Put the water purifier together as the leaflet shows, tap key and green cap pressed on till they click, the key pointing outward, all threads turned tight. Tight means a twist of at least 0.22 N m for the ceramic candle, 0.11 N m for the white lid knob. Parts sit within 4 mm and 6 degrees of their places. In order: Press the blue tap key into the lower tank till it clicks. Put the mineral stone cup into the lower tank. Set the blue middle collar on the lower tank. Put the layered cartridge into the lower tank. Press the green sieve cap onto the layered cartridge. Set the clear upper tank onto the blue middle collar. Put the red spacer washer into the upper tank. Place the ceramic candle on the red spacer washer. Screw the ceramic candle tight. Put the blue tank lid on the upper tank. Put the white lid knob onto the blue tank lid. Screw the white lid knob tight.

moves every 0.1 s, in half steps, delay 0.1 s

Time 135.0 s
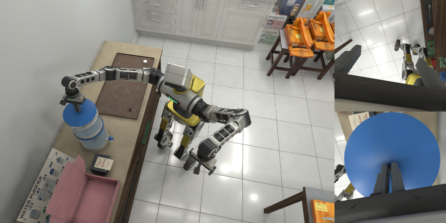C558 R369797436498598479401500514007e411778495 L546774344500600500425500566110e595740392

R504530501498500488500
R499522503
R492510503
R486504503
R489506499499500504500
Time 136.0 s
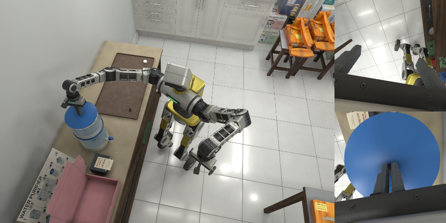C558 R368805436499598479401502514007e410783498 L546774344500600500425500566110e595740392

R504504499
hold
hold
R500502500500500500519
hold
hold
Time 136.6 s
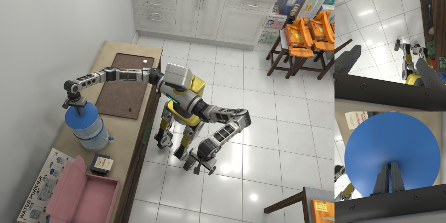C558 R369805436497598479401500514018e409783499 L546774344500600500425500566110e595740392

hold
R501488502
R498464505500502500500
R491458530500508500500
R480470570500516500500
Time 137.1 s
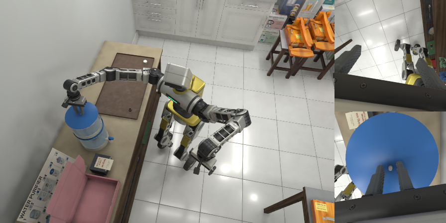C558 R368802436497598479401500514026e410782498 L546774344500600500425500566110e595740392

R470494608500522500500
R467516626500526500500e501520601
R473542624500528500500e505530606
R480566613500526500500e513540605
R485590598502522499500e522540600
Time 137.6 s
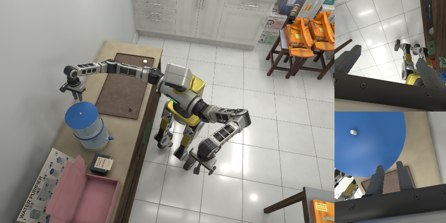C558 R361804466492598480407500536026e411787524 L546774344500600500425500566110e595741392

R491606584502518499500e527540590
R496614573500516500500
R500616572500516500500
R505606583499518498500
R509588599499522498500
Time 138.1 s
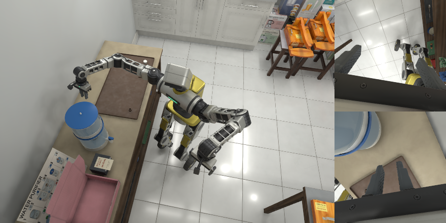C558 R359831486489598482414499550026e417795543 L546774344500600500425500566110e595741392

R516570613500524500500
R525556621500526500500
R534546624500528500500
R541544624500528500500e578488566
R546544622500528500500
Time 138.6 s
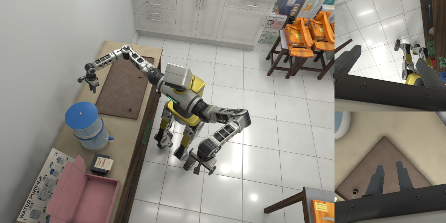C558 R365850516486598485428500569026e434792563 L546774344500600500425500566110e595741392

R550544620500526500500
R556542618500526500500
R561540616500526500500
R566540612500526500500e580494529
R572540611499526498500e578498524
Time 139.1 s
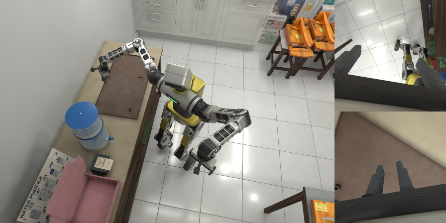C558 R379861549482598489447500585026e455788576 L546774344500600500425500566110e595740392

R575538605499524498500e579502519
R578538604502524499500e575504514
R573536593502522499500
R562530580500518500500e550494504
R547522562500514500500e525480500
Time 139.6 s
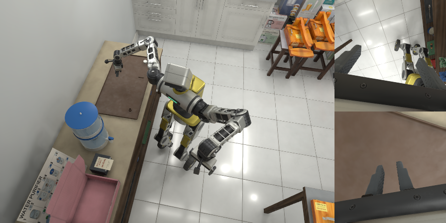C558 R399872577480598493468500595026e476789581 L546774344500600500425500566110e595741392

R534516543502510499500e508474497
R519508525502506499500e501480497
R508502510e497490499
hold
hold
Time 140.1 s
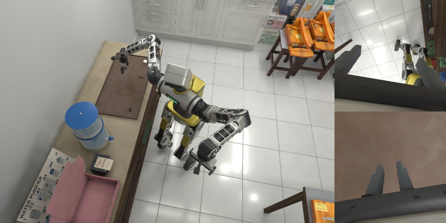C558 R407875588480598495476500597026e479785580 L546774344500600500425500566110e595741392

hold
hold
R500500500 B502500505
B508500519
R499500498 B516500536
R496500495 L501502496 B520501546
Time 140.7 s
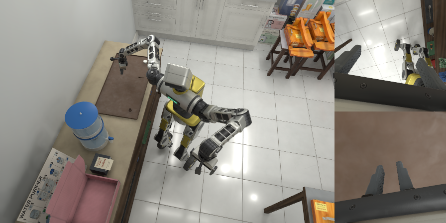C558 R404875584480598495473500596026e476785578 L548774343500600500424500565110e596741392

B518501542
L502500501 B512501527
L501498504 B504500505
R503500506 B500500483
L498498502 B499500463
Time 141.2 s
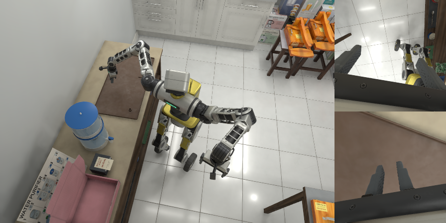C558 R387875562481598493462499593026e460785565 L559774339500600500417500555110e601741394

L496500501 B499500450
R500500500 B500500445
R501502502 L498500501 B500500448
B500500460
B500500478
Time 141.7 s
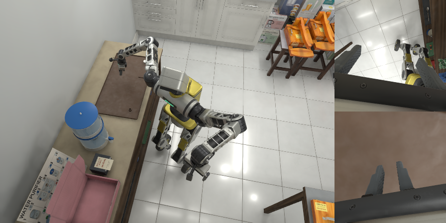C558 R406875585480598496479500598026e478785575 L536774337500600500427500569110e587740383

R499498498 L502500499
R497498497 L504500498
hold
hold
hold
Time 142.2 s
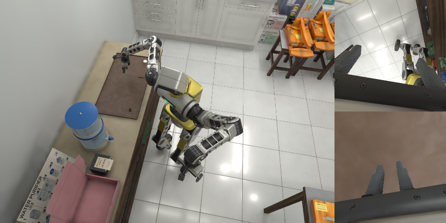C558 R410875590480598497483500599026e481785577 L531774336500600500430500572110e583741381

R508502514500484496503e491496499
R516504532503466492507e489502500
R526508556506446489500e488518503
R535510572506428484507
R544510581509416485500
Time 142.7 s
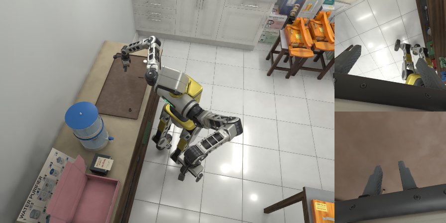C558 R413876596486599495460499592033e479786577 L531774336500600500430500572110e583741381

R546510582510410489507
R549510579511406491500
R550510574509406496505
R553512567506406498500
R557512561506406498503
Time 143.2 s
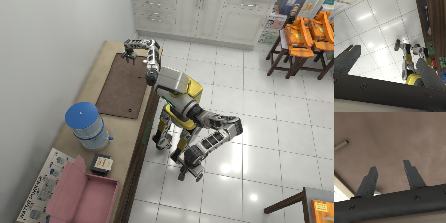C558 R425879618499600498406500533052e478795578 L531774336500600500430500572110e583741381

R559510551504404500500
R562510543503406501500
R563510536502408499500
R561510530502412499500
R554510525500422500500
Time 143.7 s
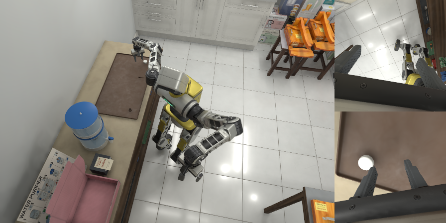C558 R442882631500600500414500449055e483802578 L531774336500600500430500572110e583741381

R545508518500436500500
R531506511500454500500
R521504508502470499500
R511502504502486499500
R503500501500496500500
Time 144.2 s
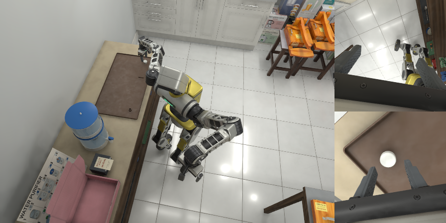C558 R452884635500600500452500413055e487805577 L531774336500600500430500572110e583741381

hold
hold
hold
hold
R504520498
R507540497
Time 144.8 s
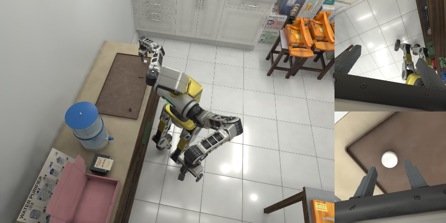C558 R453884636500600500453500412055e488805577 L531774336500600500430500572110e583741381

R506544498
R503536501
R500520500
hold
hold
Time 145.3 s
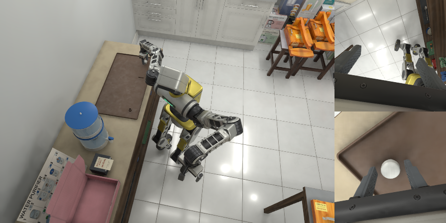C558 R454893635500600500453500412055e485812576 L531774336500600500430500572110e583741381

R500500500500500500460
R500500500500500500460
R500500500500500500463
hold
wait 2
R490482491500494500500e505476507
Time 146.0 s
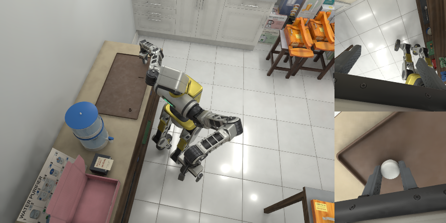C558 R454893635500600500453500412034e486811576 L531774336500600500430500572110e583741381

R478462479500484500500e517456508
R452450455500466500500e522448506
R429450431500450500500
R413456415500440500500
R407462410498436501500
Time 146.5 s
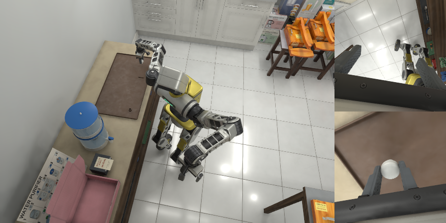C558 R444884626500600501475501403034e490801577 L531774336500600500430500572110e583741381

R404464409497434499500
R406464408499434498500
R409464404500432500500
R412464401498432501500
R416464397498432501500
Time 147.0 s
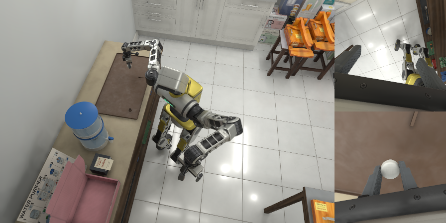C558 R419873601500600501536500407034e482792578 L531774336500600500430500572110e583741381

R422464394500432500500
R427464392500430500500
R430462389498430501500
R432462388498430501500e434504489
R436464386500430500500e433506485
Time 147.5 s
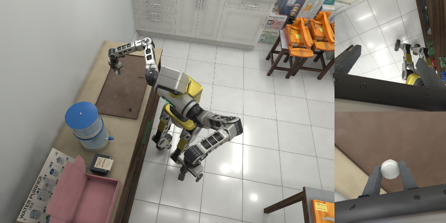C558 R398863572500600500585500448034e467789577 L531774336500600500430500572110e583741381

R439464385500430500500e429506481
R445464382500430500500e424508474
R450462378500432500500e421512469
R455464376500432500500
R459462374498430501500
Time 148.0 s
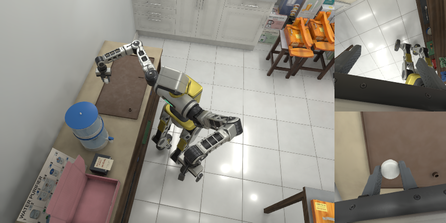C558 R383853540500600501599500512034e447791571 L531774336500600500430500572110e583741381

R464462376498432501500
R467456377500434500500
R469450378500434500500
R472436384500438500500
R476420393498444501500
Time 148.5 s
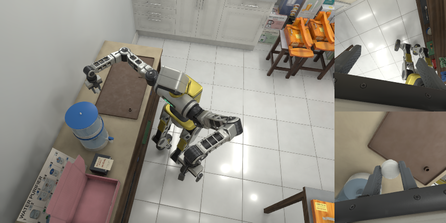C558 R373842506500600500572500569034e425795555 L531774336500600500430500572110e583741381

R483406405498450501500e444488415
R489398418501458502500e453476416
R492402431501466502500e462466421
R495412439500470500500e476448434
R496416436500468500500e487428438
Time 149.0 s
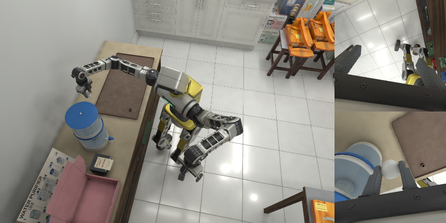C558 R369817482500600500536500593034e411791532 L531774336500600500430500572110e584741381

R496418421500460500500e490420421
R498426399500452500500e498422405
R501446380498444501500e506426393
R502464379499444503500e512444390
R502478394499450503500e512470397
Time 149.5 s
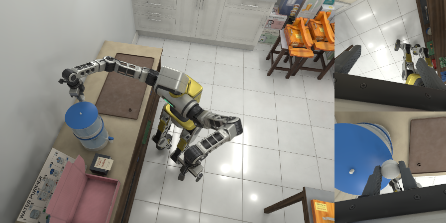C558 R368797458501600500496500600034e409771509 L531774336500600500430500572110e583741381

R503488416500460500500e515484409
R501496441500472500500
R501498462498482501500
hold
R501500497
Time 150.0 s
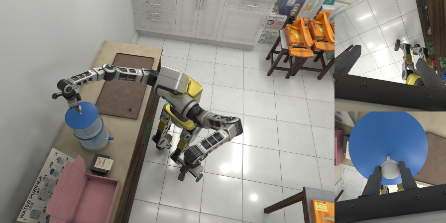C558 R369793437500600500463500593034e413766487 L531774336500600500430500572110e583741381

hold
R500500500
R498508501
R497526499
R497538499
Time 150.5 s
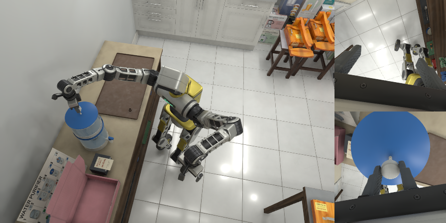C558 R369794437500600500462500593034e413766488 L531774336500600500430500572110e583741381

R498534501
R498522501
R500510500
hold
hold
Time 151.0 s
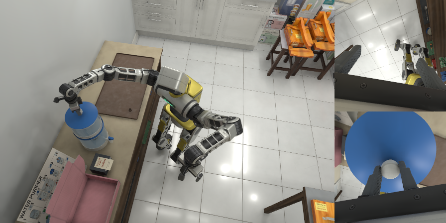C558 R369801437500600500463500593034e411770490 L531774336500600500430500572110e583741381

R500500500500502500500
R500502500500530500500
R500504500500568500500
R500504500500588500500
R500504500500594500500
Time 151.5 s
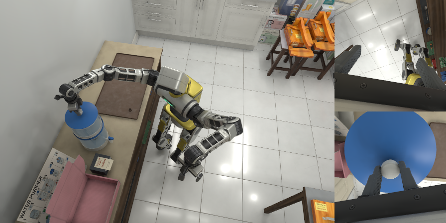C558 R369801437500600500494500600034e411770490 L531774336500600500430500572110e583741381

R500504500500594500500
R500504500500594500500
R500504500500594500500
R499504498500594500500
R499504498500594500500
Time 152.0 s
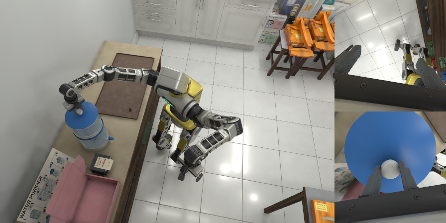C558 R369801437500600500573500568034e410771490 L531774336500600500430500572110e583741381

R499504498500594500500
R500506500500594500500
R500506500500594500500
R499504498500592500500
R499504498500592500500
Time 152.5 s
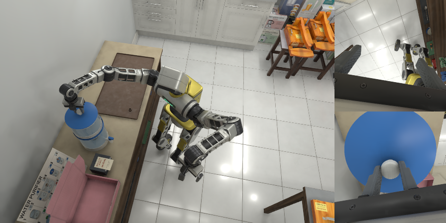C558 R369801437500600500598500479034e410771490 L531774336500600500430500572110e583741381

R499504498500594500500
R498504501500594500500
R498504501500594500500
R498506501500594500500
R498506501500594500500
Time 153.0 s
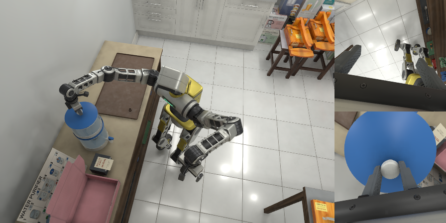C558 R369801437500600500547500412034e410772490 L531774336500600500430500572110e583741381

R498504501500592500500
R498506501500592500500
R498504501500594500500
R498504501500594500500
R498506501500594500500
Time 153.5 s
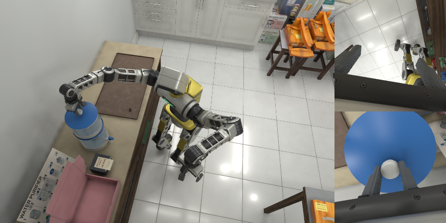C558 R369801437500600500471500404034e410773490 L531774336500600500430500572110e583741381

R498504501500594500500
R498504501500594500500
R499504503500594500500
R501506502500594500500
R500504500500594500500
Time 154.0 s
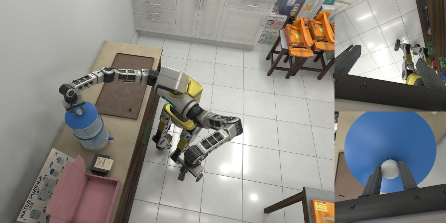C558 R369801437500600500408500461034e410774490 L531774336500600500430500572110e583741381

R500504500500592500500
R500504500500592500500
R500504500500570500500
R500504500500532500500
hold
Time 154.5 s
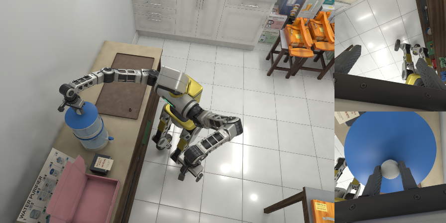C558 R369801437500600500406500534034e409774490 L531774336500600500430500572110e583741381

hold
R500500500500500500513
R500498500500490500500
R500498500500448500500
R500498500500406500500
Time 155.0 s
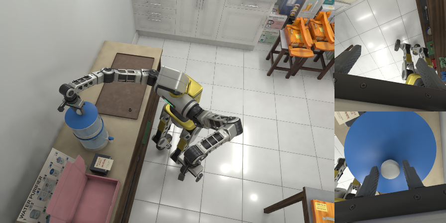C558 R369801437500600500404500527047e409774489 L531774336500600500430500572110e583741381

R500500500500386500500
R500500500500382500500
R500500500500382500500e501496502
R500500500500382500500
R500500500500382500500
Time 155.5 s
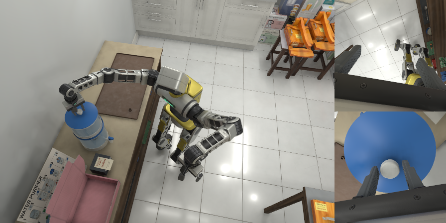C558 R369801437500600500437500422047e409774489 L531774336500600500430500572110e583741381

R500500500500382500500
R499500498500382500500e502496499
R500500500500382500500
R500500500500382500500
R500500500500382500500
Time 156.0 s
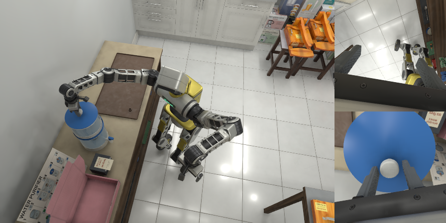C558 R369801437500600500531500405047e409774489 L531774336500600500430500572110e583741381

R500500500500382500500
R500500500500382500500e501496502
R500500500501382502500
R500500500501382502500
R500502500500382500500
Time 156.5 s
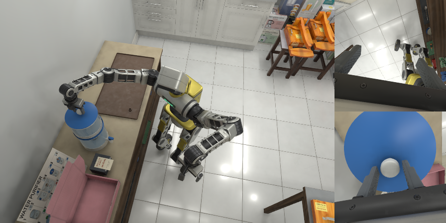C558 R369801437500600500599500484047e409774489 L531774336500600500430500572110e583740381

R500500500500382500500
R500500500500382500500e503494501
R500500500500390500460
R500498500500430500460
R500500500500482500465
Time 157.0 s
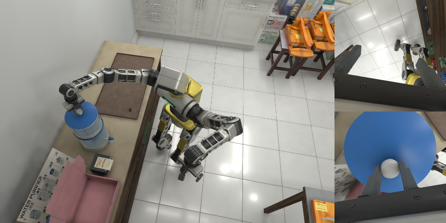C558 R369801437500600500564500577034e409774489 L531774336500600500430500572110e583741381

R500502500500544500500
R500504500500594500500
R500506500500616500500
R500506500500618500500e500498504
R500506500500618500500
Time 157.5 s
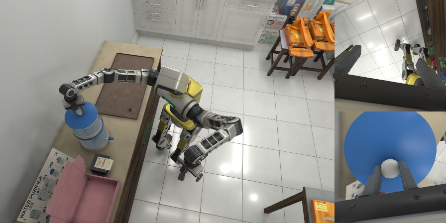C558 R369801437500600500597500524034e409775489 L531774336500600500430500572110e583741381

R500506500500618500500
R500506500500618500500
R500506500500620500500
R500506500500620500500e499498503
R500506500500618500500
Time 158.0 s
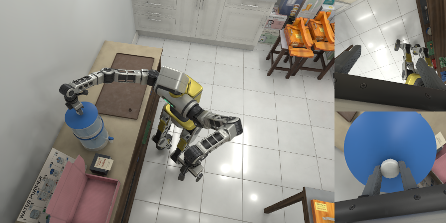C558 R369801437500600500565500424034e409775489 L531774336500600500430500572110e583741381

R500506500500618500500
R500506500499620498500
R500506500499620498500
R499506498500618500500e501496502
R499506498500618500500
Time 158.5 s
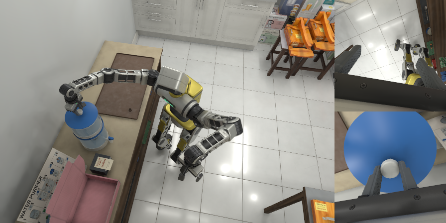C558 R369801437500600500462500408034e409775489 L531774336500600500430500572110e583741381

R499506498500620500500
R499506498500620500500
R499506498498618501500
R499506498498618501500
R499506498500610500500e502498504
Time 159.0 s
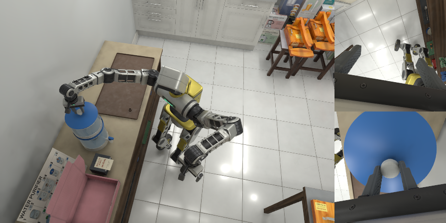C558 R369801437500600500400500492034e409775489 L531774336500600500430500572110e583741381

R499506498500570500500
R497506499500526500500
hold
hold
R499502498500500500513
R499500498500492500500
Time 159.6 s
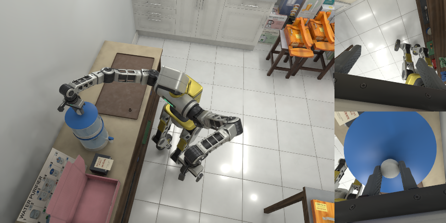C558 R369801437500600500406500534034e409774489 L531774336500600500430500572110e583741381

R499500498500450500500
R500498500498406501500
R500498500498386501500
R499500503500382500500
R500502500502382499500e503496501
